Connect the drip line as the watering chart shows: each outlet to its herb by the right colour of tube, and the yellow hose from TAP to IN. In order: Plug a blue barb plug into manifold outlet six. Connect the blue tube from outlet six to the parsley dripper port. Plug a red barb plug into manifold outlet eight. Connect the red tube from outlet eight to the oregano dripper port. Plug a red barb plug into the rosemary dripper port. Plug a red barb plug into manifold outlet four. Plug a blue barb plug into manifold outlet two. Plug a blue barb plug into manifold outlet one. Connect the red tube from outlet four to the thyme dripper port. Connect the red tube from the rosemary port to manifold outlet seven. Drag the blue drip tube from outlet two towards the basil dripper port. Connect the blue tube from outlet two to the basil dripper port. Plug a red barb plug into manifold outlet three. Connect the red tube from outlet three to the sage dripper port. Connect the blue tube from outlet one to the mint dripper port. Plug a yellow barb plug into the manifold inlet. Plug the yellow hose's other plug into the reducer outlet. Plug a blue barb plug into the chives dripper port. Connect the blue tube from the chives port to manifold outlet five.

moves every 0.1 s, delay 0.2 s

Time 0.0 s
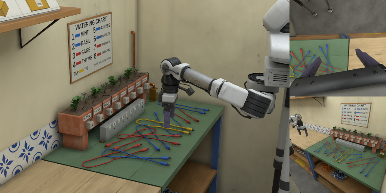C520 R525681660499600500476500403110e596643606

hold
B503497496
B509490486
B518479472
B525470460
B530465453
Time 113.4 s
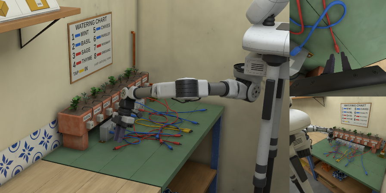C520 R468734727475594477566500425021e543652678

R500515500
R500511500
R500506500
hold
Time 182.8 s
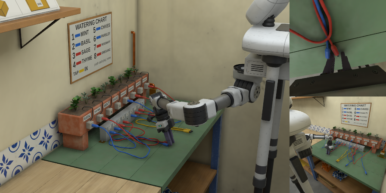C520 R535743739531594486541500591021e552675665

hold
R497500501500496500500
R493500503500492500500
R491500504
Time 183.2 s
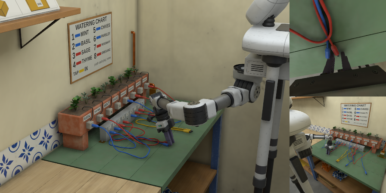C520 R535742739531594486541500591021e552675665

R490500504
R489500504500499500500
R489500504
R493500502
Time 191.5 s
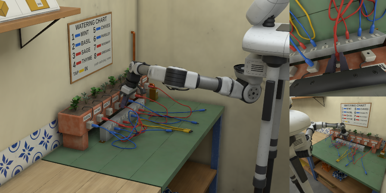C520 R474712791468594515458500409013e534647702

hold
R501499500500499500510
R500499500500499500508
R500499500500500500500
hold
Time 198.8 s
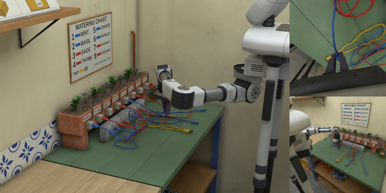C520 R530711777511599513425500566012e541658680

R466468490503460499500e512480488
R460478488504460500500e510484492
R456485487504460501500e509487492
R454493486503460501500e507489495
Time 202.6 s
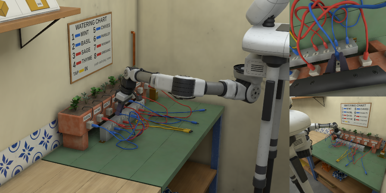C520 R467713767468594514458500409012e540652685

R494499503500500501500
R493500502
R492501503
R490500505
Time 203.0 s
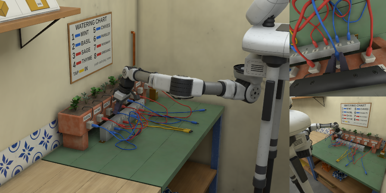C520 R465712768467593515458500409012e538653688

R489500505e496500508
R489500505e496499508
R489500505
hold
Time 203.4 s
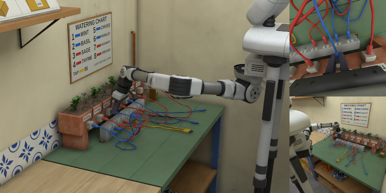C520 R463712769469594514458500409012e537653691

hold
R498499501
R501500500
R502499500
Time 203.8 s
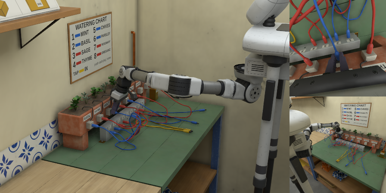C520 R462713769469594514458500409013e537653691

R502499500
R502499500
hold
R502499500500500500510
R501499500500500500509
hold
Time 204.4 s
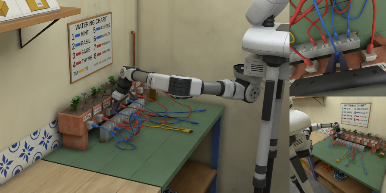C520 R462713769467593515459500409013e537653690

hold
R500500500
hold
hold
hold
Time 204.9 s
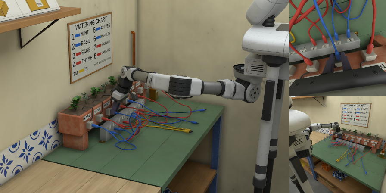C520 R463712769467593515459500409022e537653689

hold
R505491499
R512482498500502500500
R528481498500512500500e513489481
R542488500500523499500e517494473
R548497503500532499500e517504471
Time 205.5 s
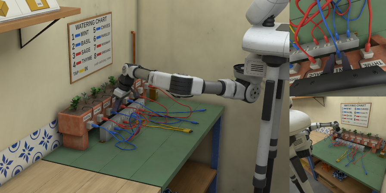C520 R466708769467593516456500410022e538651688

R546505506501537499500e513514475
R542509507501540498500e509519481
R539509507500540498500e506520486
R537509507500540499500e502520493
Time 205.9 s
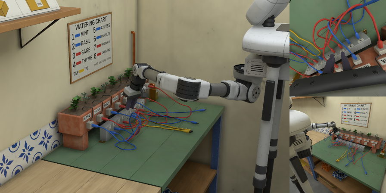C520 R487707770480593530417500445022e545653675

R535509507500540499500e500520496
R533508507500540499500e499519498
R532508506500540499500e496517503
R531508506500540499500e495515505
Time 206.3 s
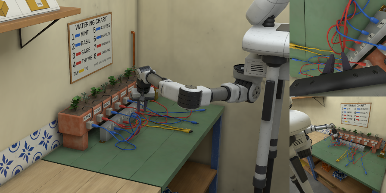C520 R500711772497594535400500491022e546660673

R531508506500540499500e492513510
R531509506500539499500e491511512
R530508506500539499500e491510512
R531509505500540500500e490507514
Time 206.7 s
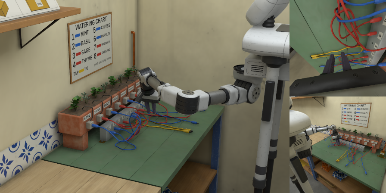C520 R514714774519594530415500552022e543667676

R531509506500540500500e490506515
R531509506500539500500e489506518
R532509506500539499500e489507519
R533510506500540499500e489506520
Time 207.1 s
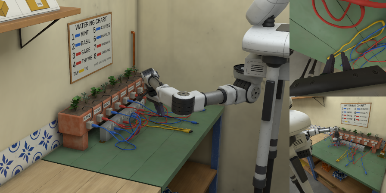C520 R526718776530594517450500587022e540669681

R534511506500540500500e489505522
R537513506500539500500e489505524
R538514507500538500500e489506526
R539516507500536500500e490508527
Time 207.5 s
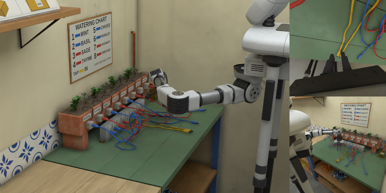C520 R542723778534594496512500599022e535672692

R538516507500532499500e491507525
R532516505500521499500
R522515503500511500500
R511508502
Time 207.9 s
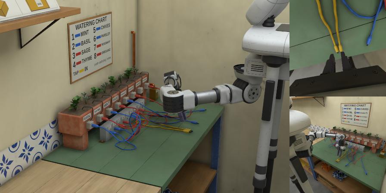C520 R555729781530594482551500586022e532674700

R504503501
hold
hold
hold
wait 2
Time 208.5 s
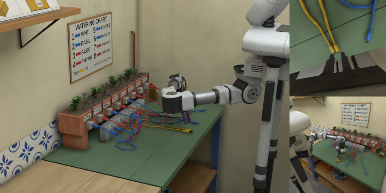C520 R560732781528594481556500583022e531677703

R493502504500499500500
R487504508500498500500
R483507511501497500500
R483510511501496501500
R487515508501496501500
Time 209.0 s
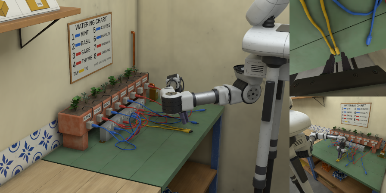C520 R555734784529594482554500584022e531678705

R493519505500497500500e500505503
R498518502e501507501
R499513500e501506500
R500508497e501503497
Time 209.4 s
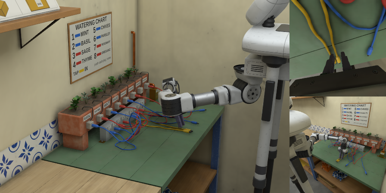C520 R552740787530594483550500587022e531680706

R499503495e501499494
R500500494e502501492
R502500494e502501494
R506500496
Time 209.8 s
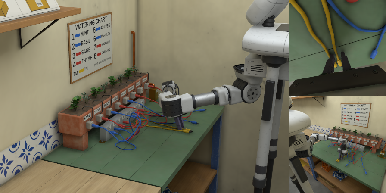C520 R552742785530594483550500587022e531681705

R509500497
R511500496
R512500495
R513500494
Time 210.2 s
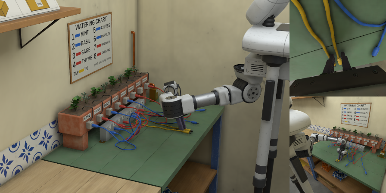C520 R554742783529594483550500587022e532682703

R513500493
R508500495
hold
hold
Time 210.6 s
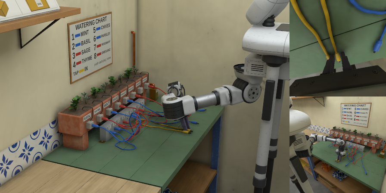C520 R559742781529594483550500587022e533683701

hold
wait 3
R500499500500500500479
hold
hold
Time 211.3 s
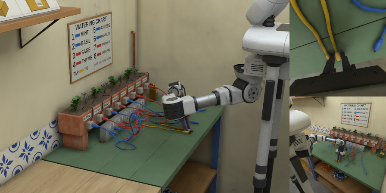C520 R559742781530594483550500587022e533683701

hold
hold
hold
hold
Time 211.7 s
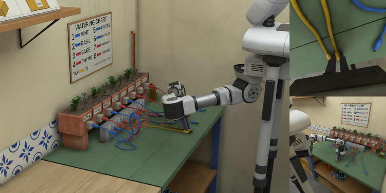C520 R559742781529594483550500587012e533682701

hold
R500489501
R499474502500498500500e498486500
R498457503500489501500e499478495
R496445505500479500500e500472491
R495437506500470500500
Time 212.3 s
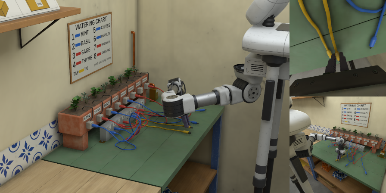C520 R559732781530594485545500589012e532677700

R494434507500464500500
R492436510500460500500e507463484
R489442513500459499500e507463489
R484450519500458499500e506465495
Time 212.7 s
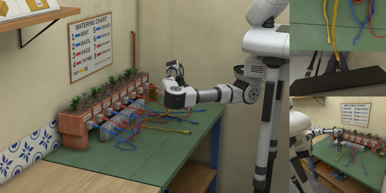C520 R557706784533594501498499600012e534664694

R479459525500458500500e505467500
R475468531500459500500e503469508
R472476534500459500500e502471512
R470485536500459501500e502472515
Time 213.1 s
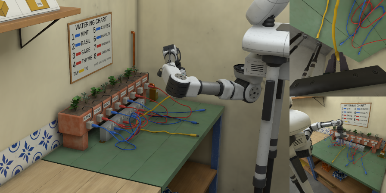C520 R550690792529594517449500586012e536653693

R469491537500459501500e502472518
R468496538500459501500e499479523
R467501538500458501500e495490527
R468507538500458501500e492498531
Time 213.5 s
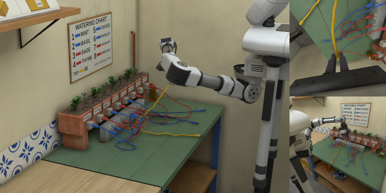C520 R537683810513594531407501537012e536640702

R469513538500459501500e491502535
R470522536500459502500e493500537
R472531533500459502500e492509538
R477542527500458501500e492514537
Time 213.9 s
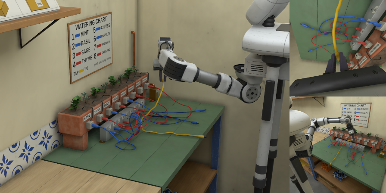C520 R525688826494594533402501479012e534639716

R482553521500459501500e494513536
R487562514500460502500e496513535
R491566509500463501500e496520534
R490564507500470501500e496526530
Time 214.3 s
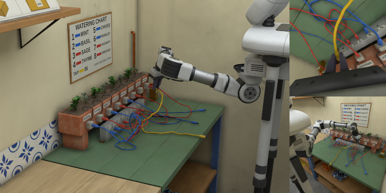C520 R517708835476594524430501429012e532644731

R487557507499478501500e498525528
R486542507499488501500
R487527507500496500500
R492513504
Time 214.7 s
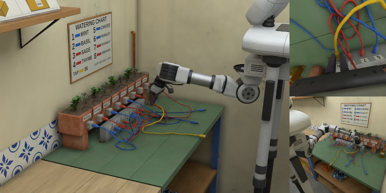C520 R512731839469594515457500410012e531654742

R497505501
hold
hold
hold
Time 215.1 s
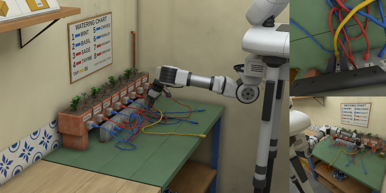C520 R510734840470594515457501410012e531657744

hold
hold
hold
hold
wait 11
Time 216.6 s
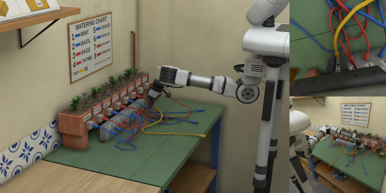C520 R510734840470594515457501410012e531657744

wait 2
R496499507500500502500
R492499513501499503500
R492500512
R494500506
R494499503
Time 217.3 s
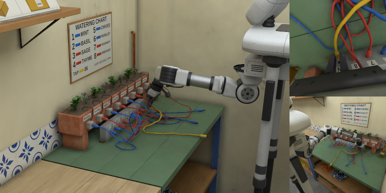C520 R508734843467593515458500409012e531657746

R493499503
R492500504
R490500504
R489500505e501499504
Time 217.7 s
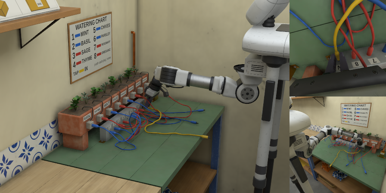C520 R506733845468593515458500409012e531659748

R488500505
R489500505
hold
hold
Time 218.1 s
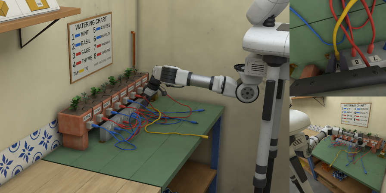C520 R504733845469594514458500409012e532659750

R497500502
R501500500
R502500499
hold
hold
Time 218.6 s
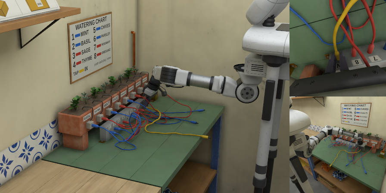C520 R504733845467593515458500409012e531658748

R501500500500500500510
R500500500500500500509
hold
hold
hold
